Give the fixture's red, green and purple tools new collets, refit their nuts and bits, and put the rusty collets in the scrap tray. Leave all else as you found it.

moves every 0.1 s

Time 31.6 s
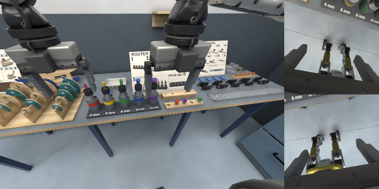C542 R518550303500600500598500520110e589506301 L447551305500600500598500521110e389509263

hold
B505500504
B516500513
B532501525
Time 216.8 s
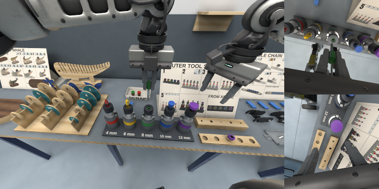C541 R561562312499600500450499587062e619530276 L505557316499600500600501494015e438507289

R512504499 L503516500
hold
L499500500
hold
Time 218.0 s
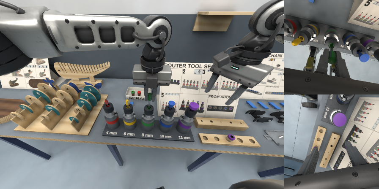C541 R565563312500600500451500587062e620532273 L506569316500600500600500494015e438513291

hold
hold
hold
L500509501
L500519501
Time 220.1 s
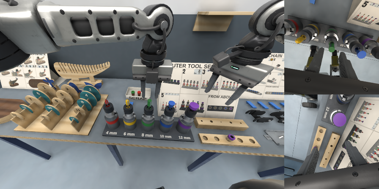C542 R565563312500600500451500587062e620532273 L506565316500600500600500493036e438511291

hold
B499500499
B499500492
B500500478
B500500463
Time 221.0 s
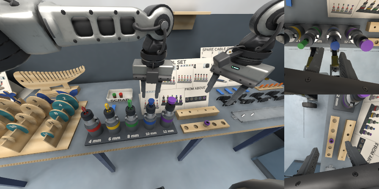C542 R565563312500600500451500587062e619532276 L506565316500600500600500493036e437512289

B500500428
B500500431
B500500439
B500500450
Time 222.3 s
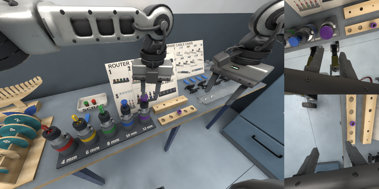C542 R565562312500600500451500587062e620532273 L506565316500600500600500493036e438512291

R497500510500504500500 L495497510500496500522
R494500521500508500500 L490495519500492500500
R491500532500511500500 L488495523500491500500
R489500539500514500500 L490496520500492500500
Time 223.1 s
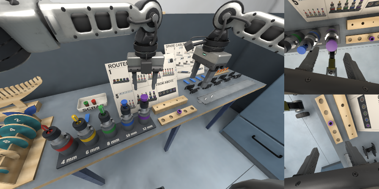C542 R558563338500600499481501598062e608528292 L501563325500600500600500506058e438512291

R491500533501512500500e482493518
R494500523501509500500
R497499512
R499500504
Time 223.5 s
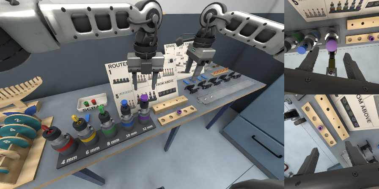C542 R555563349500600500495500600062e602526298 L501563325500600500600500506058e438512291

hold
hold
R500500500500512500500 L500510500
R500500500500525500500 L500520500
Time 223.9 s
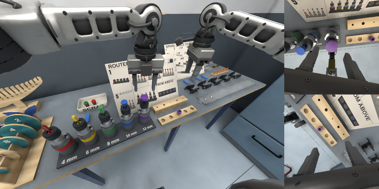C541 R555563349500600500507500600062e602526298 L501566325500600500600500506058e438513291

R500500500500530500500 L499527500
R500500500500528500500 L499528500
R500500500500518500500 L500524499
L500517500
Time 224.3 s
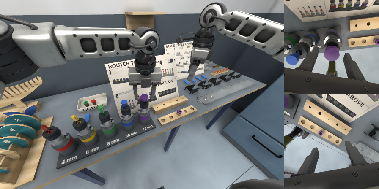C542 R555563349500600500539500592062e602526298 L501576325500600500600500506058e437518292

L500508500
L500503500
hold
L500500500500500500460
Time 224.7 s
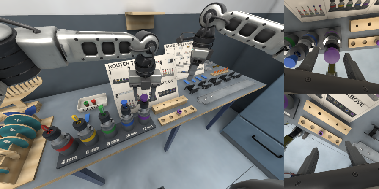C542 R555563349500600500538500592062e602526298 L501578325500600500600500506058e437519293

L500500500500500500460
L500500500500500500460
L500500500500500500490
L500500500500500500490
L500500500500500500490
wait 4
L500486500
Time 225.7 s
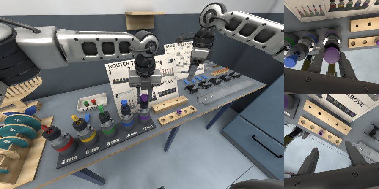C542 R555563349500600500538500592062e602526298 L501578325500600500600500506033e437519293

L500471500
L500456500
L500450500
L500455500
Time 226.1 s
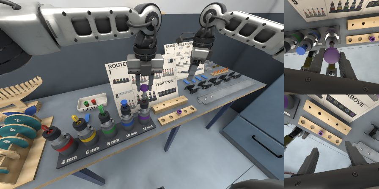C542 R555563349500600500538500592062e602526298 L501561325500600500600500506033e438512291

L500468500
L500483500
hold
hold
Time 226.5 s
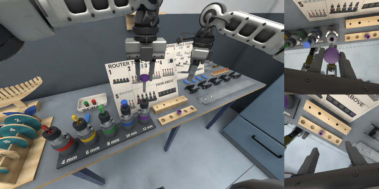C542 R555563349500600500538500592062e602526298 L501553325500600500600500506033e439508289

hold
B500500504
B500500516
B500500532
R498499500 B500500548
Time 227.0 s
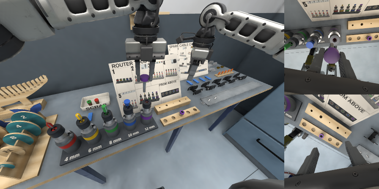C542 R555563349500600500538500592062e602526298 L501553325500600500600500506033e439508289

L498499500500499499500 B500500560
R499500501 B500500567
R499500501 B500500569
B500500566
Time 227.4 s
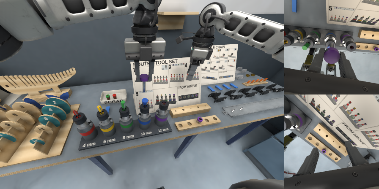C542 R554563349500600500538500592062e602526298 L500553325501600500600499507033e438508289

B500500559
L501500499500500501500 B500500547
R501500499 B500500532
R502500499 B500500515
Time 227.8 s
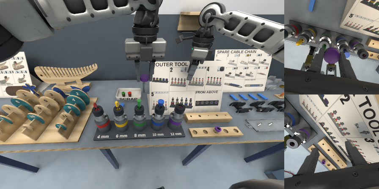C542 R554563349500600500538500592062e602526298 L501553325500600500600500507033e439508289

R503500499 L502499500
hold
hold
R499500500
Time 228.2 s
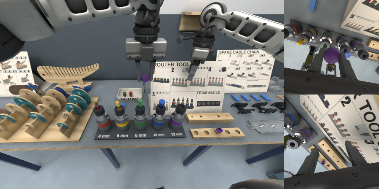C542 R555563349500600500538500592062e602526298 L501553325500600500600500507033e439508289

hold
hold
hold
R495503488500496500500 L494499492
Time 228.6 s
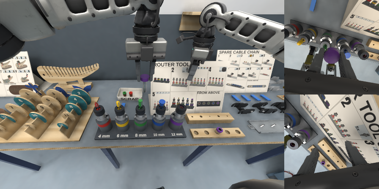C542 R555563349500600500538500592062e602526298 L501553325500600500600500507033e439508289

R489507475500492500500 L487499484
R484509463500489500500 L479498475
R480511456500487500500 L475498470
R479513453500485500500 L473499468
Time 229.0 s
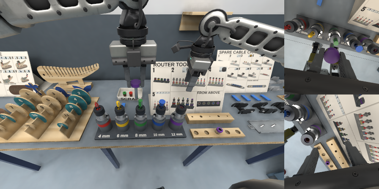C542 R547567332500600501521499598062e606528294 L492552314500600501600500507033e427507287

R480513454499485500500 L474499469
R483510462499488500500 L479499475
R487507472499492500500 L485499483
R494504485499495501500 L492499491
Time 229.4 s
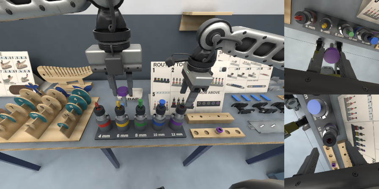C541 R541571318501600500506500600062e607529293 L484552305500600500600500507033e416506283

R498502495
hold
hold
R500509500500499500500
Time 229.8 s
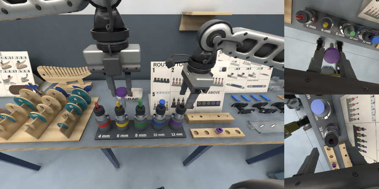C542 R541572317500600500505500600062e607530293 L483552304500600500600500507033e415506283

R500519500500497500500 L500500500
R500527500500497500500
R500530500500498500500
R500525499e501506499
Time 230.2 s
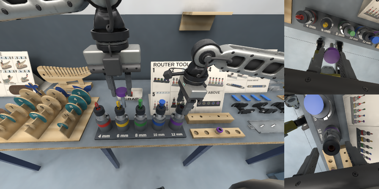C542 R541583317500600500501500600062e608533293 L483552304500600500600500507033e415506283

R500517499e501503499
R500508500e501500499
hold
R500500500
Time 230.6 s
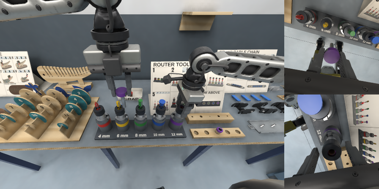C542 R541586317500600500501500600062e608534292 L483552304500600500600500507033e415506283

hold
R500500500500500500460
R500500500500500500460
R500500500500500500460
R500500500500500500490
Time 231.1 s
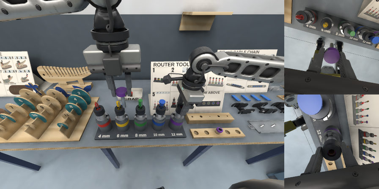C542 R541586317500600500501500600041e608534292 L483552304500600500600500507033e415506283

R500500500500496500490
R500500500500477500490
R500500500501457500500
R500500500501446500500
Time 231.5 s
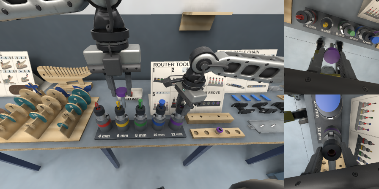C542 R541586317500600500480500598041e608534292 L483552304500600500600500507033e415506283

R500500500501443500500
R500500500501443500500
R500500500501444500500e499499500
R500500500501444500500
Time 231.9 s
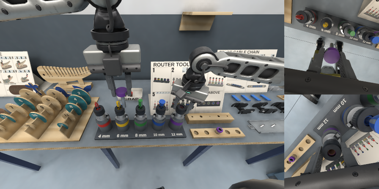C542 R541586317500600500410500543041e608535292 L483552304500600500600500507033e415506283

R500500500501444500500
R500500500500444500500
R499500500500444500500e500498500
R499500500500444500500
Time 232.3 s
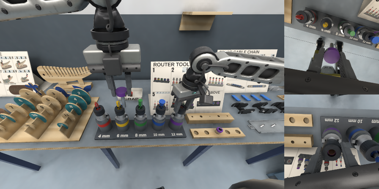C542 R541586317500600500404500472041e608535292 L483552304500600500600500507033e415506283

R499500500500444500500
R499500500500444500500
R499500500500444500500
R499500500500444500500
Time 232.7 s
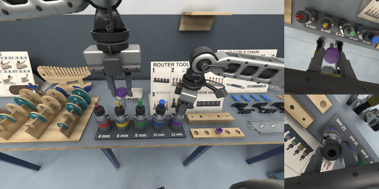C542 R541586317500600500464500407041e608536293 L483552304500600500600500507033e415506283

R499500500500444500500e500499500
R499500500500444500500
R499500500500444500500
R499500500500444500500
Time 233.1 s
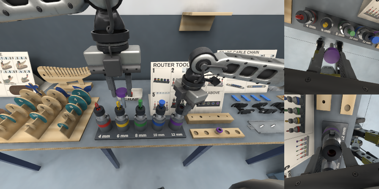C542 R541587317501600500544500410041e608536293 L483553304500600500600500507033e415506283

R499500500500444500500e501499499
R499500500500444501500
R499500500500444501500
R499500499500445500500
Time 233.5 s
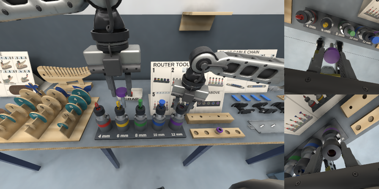C542 R541586317500600500592500461041e608536293 L483552304500600500600500507033e415506283

R499500499501444500500
R500500499500444500500e500499499
R500500499500444500500
R500500499500444500500
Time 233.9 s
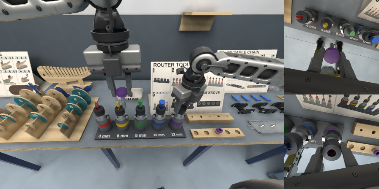C542 R541586317500600500591500540041e608536293 L483552304500600500600500507033e415506283

R500500499500448500500
R500500500500467500500
hold
R500500500500498500500
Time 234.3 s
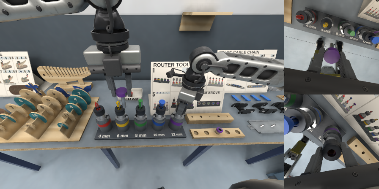C542 R541586317500600500553500585041e608537293 L483552304500600500600500507033e415506283

hold
hold
R500500499500500500513
hold
hold
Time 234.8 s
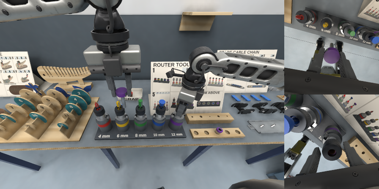C542 R541586317500600500552500585054e608537293 L483552304500600500600500507033e415506283

hold
R500500501500504500500
R500500501500523500500e500496500 Le500501500
R500500500500544500500
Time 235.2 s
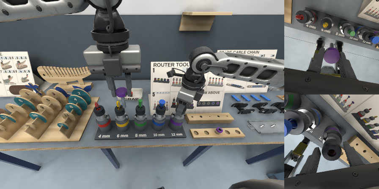C542 R541586317500600500563500577054e608536293 L483552304500600500600500507033e415506283

R500500500500555500500
R501500499500557500500
R500500500500557500500
R500500500500557501500
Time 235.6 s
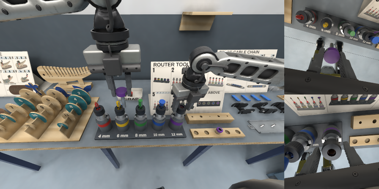C542 R541586317500600500600500506054e608536293 L483552304500600500600500507033e415506283

R500500500500557501500e501497499 Le500500500
R500500500500557500500
R500499500500557500500
R500500500500557500500
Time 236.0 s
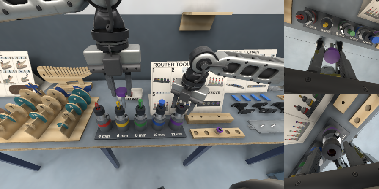C542 R541586317500600500578500438054e608535293 L483552304500600500600500507033e415506283

R500500500500557500500
R500500500500557501500e500497499
R500500500500557501500
R500500499500557500500
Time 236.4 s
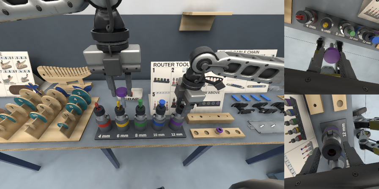C542 R541586317500600500496500400054e608535292 L483552304500600500600500507033e415506283

R500500500500557500500
R500500500500556500500
R500500500500557501500e500498499
R500500500500557501500 Le500497498
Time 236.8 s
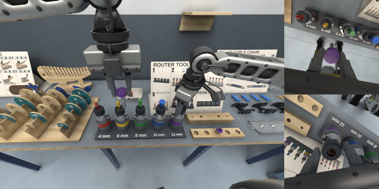C542 R541586317500600500423500436054e608535292 L483552304500600500600500507033e415506283

R500500500500557500500
R500500500499557500500
R500500500500557500500
R500500500500557500500e500498500
